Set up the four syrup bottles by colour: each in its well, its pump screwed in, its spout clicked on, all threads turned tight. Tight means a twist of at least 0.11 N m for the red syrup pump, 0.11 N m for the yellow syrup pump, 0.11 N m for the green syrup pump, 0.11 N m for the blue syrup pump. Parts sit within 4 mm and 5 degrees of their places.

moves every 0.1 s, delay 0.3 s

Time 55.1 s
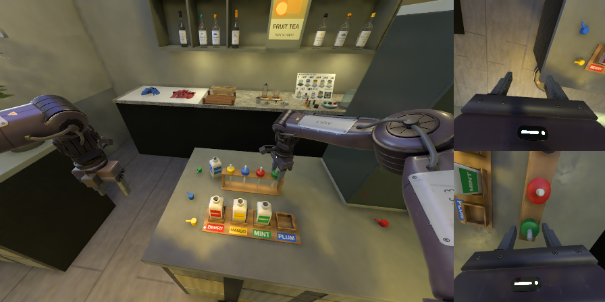C539 R557634368500600500484500599054e579538300 L405610327500600500600500500072e378532258

hold
hold
hold
hold
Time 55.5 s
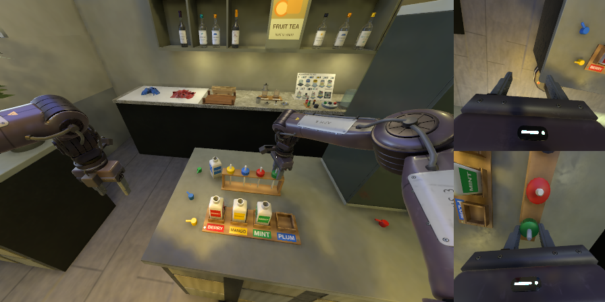C539 R557634368501600500484500599036e579538300 L405610327500600500600500500072e378531258

hold
R501499498500500501490
hold
hold
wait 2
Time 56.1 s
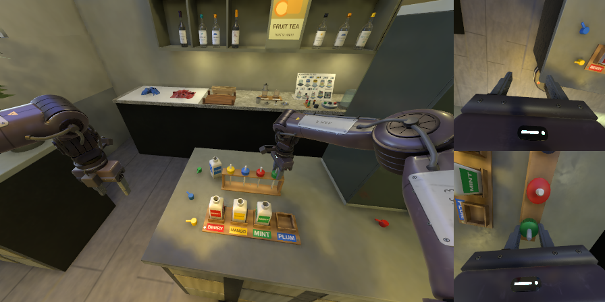C539 R557634368500600500484500599036e579538299 L405610327500600500600500500072e378531258

hold
R501490498501498500500
R501479498501496500500
R501465498500493500500 L501498498
R501456498499491500500
R500451498500491500500
R499452496500491500500
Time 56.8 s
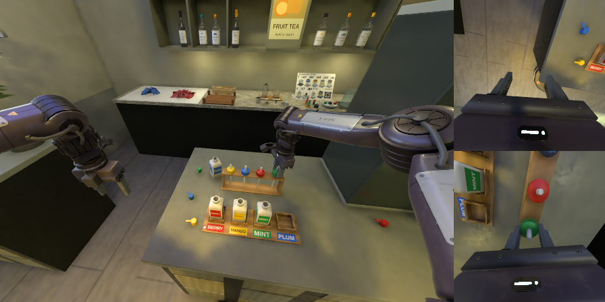C539 R557629368500600501481499598036e580536298 L405610327500600500600500500072e378531258

R495461486500490500500
R489470474500489500500
R484481462500488500500
R480489455499489500500
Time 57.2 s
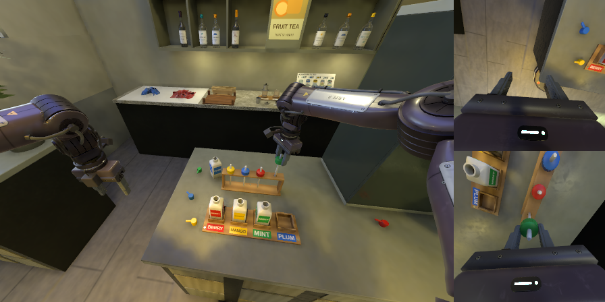C539 R556609368500600500468499595036e578525295 L405610327500600500600500500072e378531258

R478495453499490500500
R477498453500490500500
R478501454500490500500
R480502458499490500500
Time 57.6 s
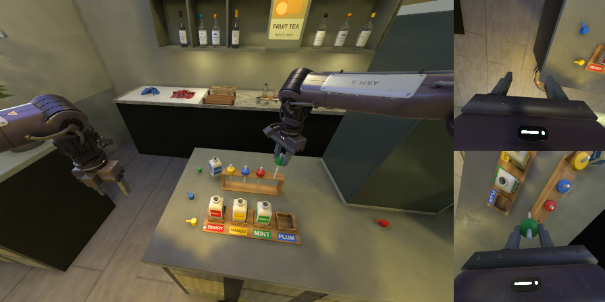C539 R549600353500600501452500588036e585516287 L405610327500600500600500500072e378531258

R485504468499492500500
R491506479499495501500
R496505490
R500503497500499500500
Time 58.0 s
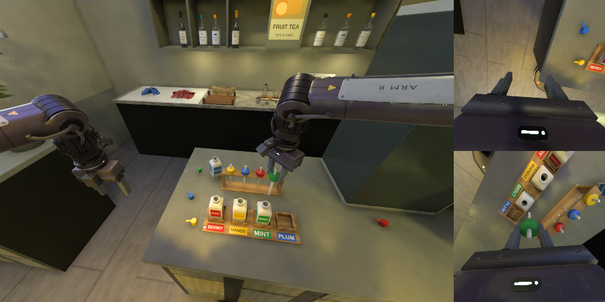C539 R539600334501600501439500579036e592514282 L405610327500600500600500500072e378531259

R501501499
hold
hold
hold
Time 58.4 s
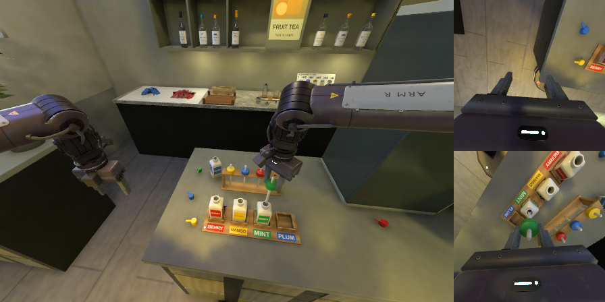C539 R537602329500600500435500576036e593515281 L405610327500600500600500500072e378531259

hold
hold
R501500499
hold
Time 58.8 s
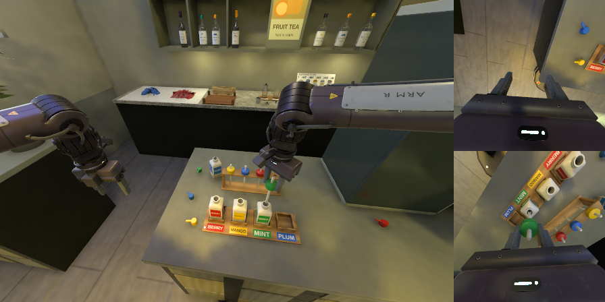C539 R537602329500600500435500576036e593515281 L405610327500600500600500500072e378531258

R501500499
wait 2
R502508499
R502518500e498506505
R502529500e498510508
R501536499
R501539499 L501499499
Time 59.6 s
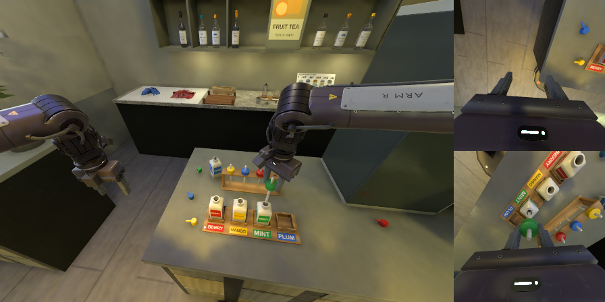C539 R537604329500600500435500576036e593516282 L405610327500600500600500500072e378531259

R501537499
R501528498
R501519498
R501512498
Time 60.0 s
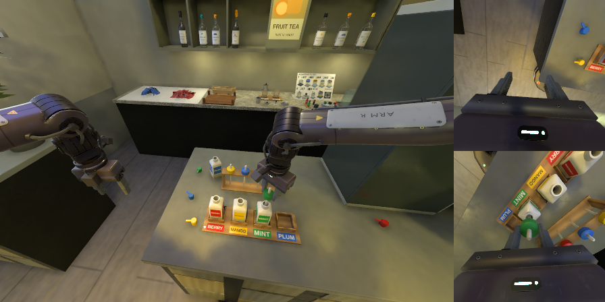C539 R537618329501600500435500576036e592521286 L405610327500600500600500500072e378531258

R501508498
R501503499
hold
hold
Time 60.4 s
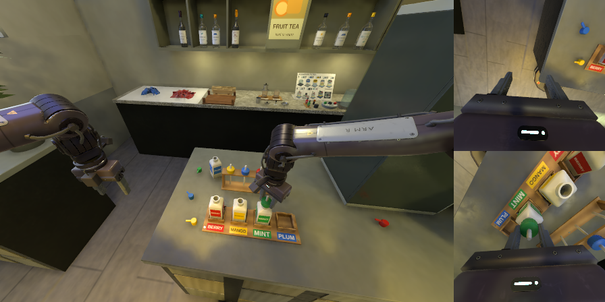C539 R537628329500600500435500576036e592526289 L405610327500600500600500500072e378531258

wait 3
R501499499
hold
hold
R501502499
R501504498500504501500
R501503498500522501500
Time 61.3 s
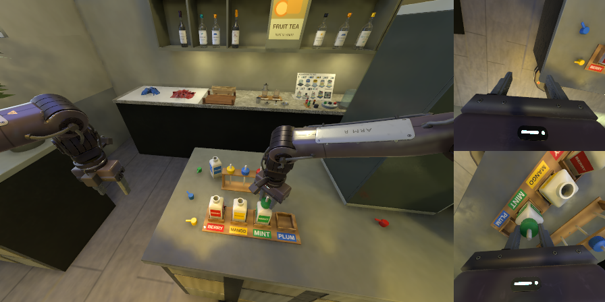C539 R537629329500600500435500576036e592526290 L405610327500600500600500500072e378531258

R502501498500541500500
R502501498500550500500e504509502
R501501497500551500500
R501501497501552500500
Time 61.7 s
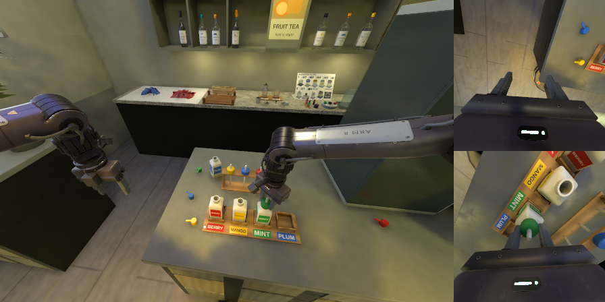C539 R537630329500600500446500584036e592528290 L405610327500600500600500500072e378531258

R500501497501552500500
R500501498501552500500
R500501498500552500500e502508502
R500501499500552500500
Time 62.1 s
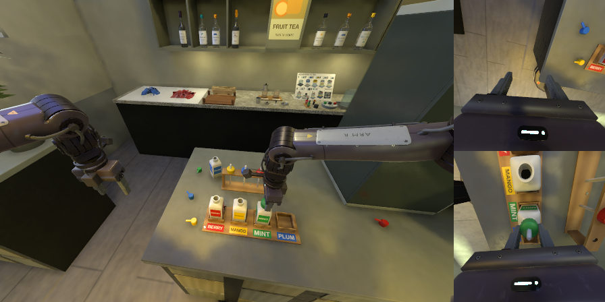C539 R537630328501600500520500598036e594532291 L405610327500600500600500500072e378531259

R500501499501552500500e499503502
R500501499501552500500e497498501
R500501499501551500500
R500501499500551500500e496503503
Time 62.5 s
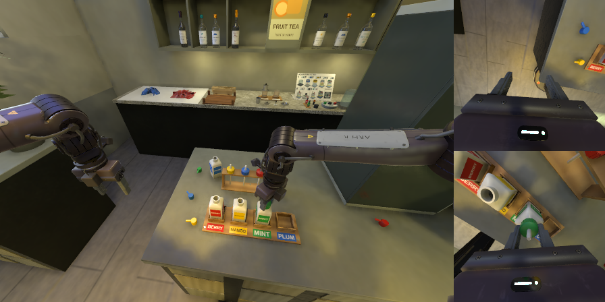C539 R536630328500600499583500555036e596536291 L405610327500600500600500500072e378531259

R500501500500552500500e496497502
R500501500500552499500
R500501500500552499500e497502503
R500501500500552500500e496499502
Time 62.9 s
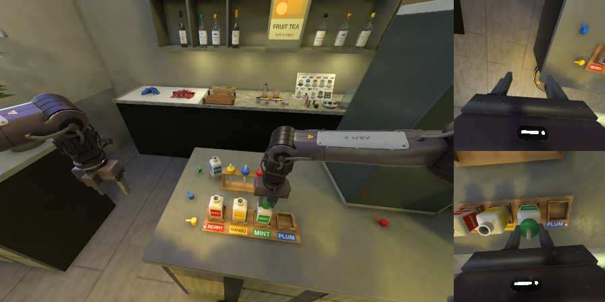C539 R536630328500600499598500480036e596536291 L405610327500600500600500500072e378531259

R501501500500551500500
R501501500500551500500e497502502
R501501500500552500500e496499502
R501501500500551500500
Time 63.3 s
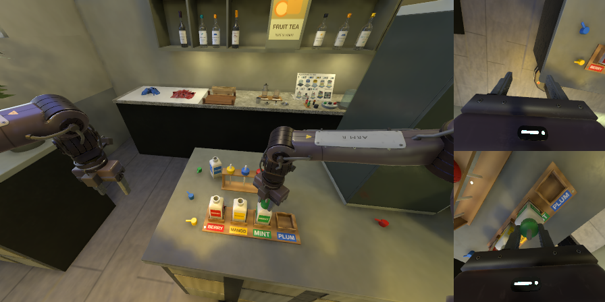C539 R535631328500600500555500416036e595536292 L405610327500600500600500500072e378531259

R502501500500551500500e498502502
R502501500500551500500e496499502
R502501500500551500500
R502501500500552500500e500502501
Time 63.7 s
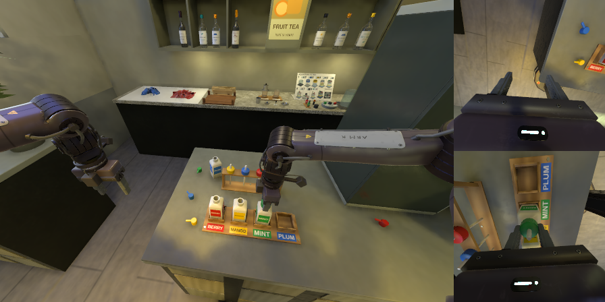C539 R535631329500600500480500402036e595537292 L405610327500600500600500500072e378531259

R503501500499552501500e497498501
R503501499500551501500
R502501499500548500500
R502501499500530500500e499505502
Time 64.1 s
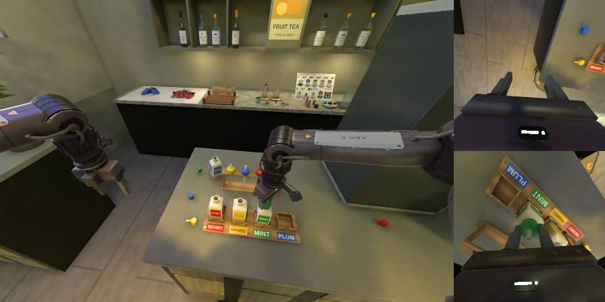C539 R536631329500600500416500445036e595537292 L405610327500600500600500500072e378531259

R501501499500510501500
hold
hold
R501500499500500500500
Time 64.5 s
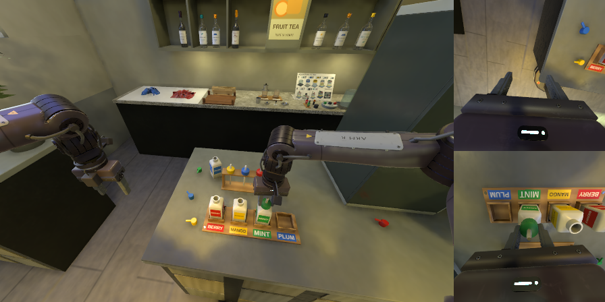C539 R536631329500600500400500507036e595538292 L405610327500600500600500500072e378531259

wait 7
R501499499500500500510
hold
hold
hold
hold
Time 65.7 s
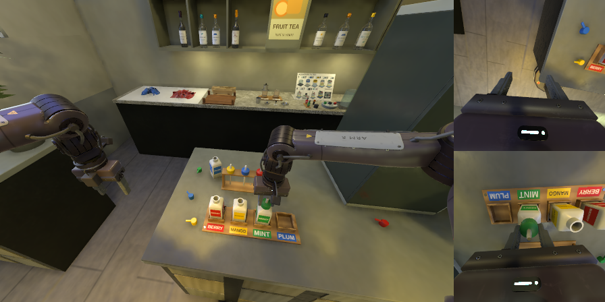C539 R536631329500600500400500508036e595538292 L405610327500600500600500500072e378531258

hold
R501500499500495501500
R500501498500474501500
R500501498500454500500
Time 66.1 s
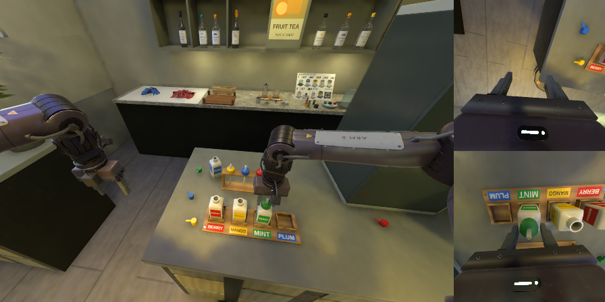C539 R536631329500600500400500508046e595538292 L405610327500600500600500500072e378531258

R499500498500447500500e494490501
R499499498500446500500
R500499498500446500500e494489500
R500500498500446500500
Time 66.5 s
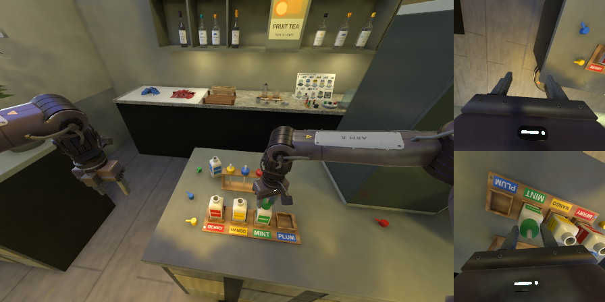C539 R536631329500600500408500462046e595537292 L405610327500600500600500500072e378531258

R500500497500445500500
R501499497500445500500e494488499
R501499497500446501500
R501499497500446500500
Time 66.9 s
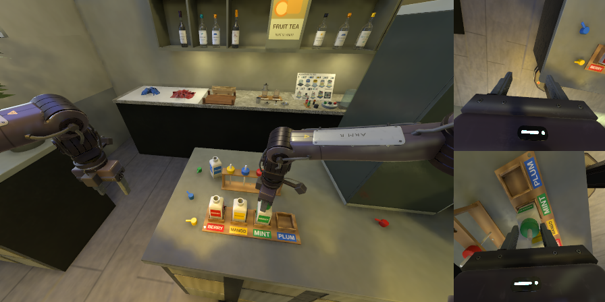C539 R535631329500600499466499406046e593532291 L405610327500600500600500500072e378531258

R502500497501446500500e497499501
R502500498501445500500
R503500498500445500500e500502501
R503499498500446500500
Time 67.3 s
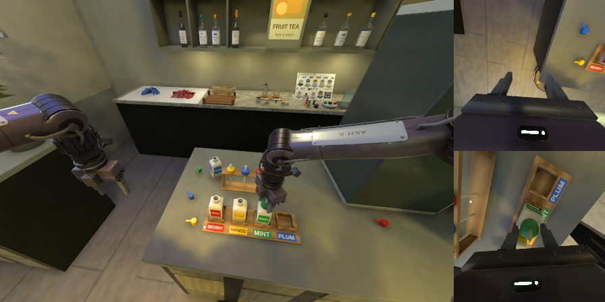C539 R535631328500600499547499412046e591528291 L405610327500600500600500500072e378531258

R502499498500446500500e500502501
R502499499500446500500
R503500499500446500500e501504501
R503499499500446500500
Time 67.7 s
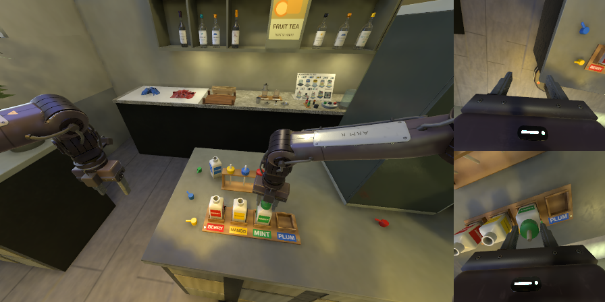C539 R536631327501600500597499475046e591527290 L405610327500600500600500500072e378531258

R502499500500445500500e499501501
R502499500500445500500e501503501
R502500500500446500500
R502500500500446500500e500502501
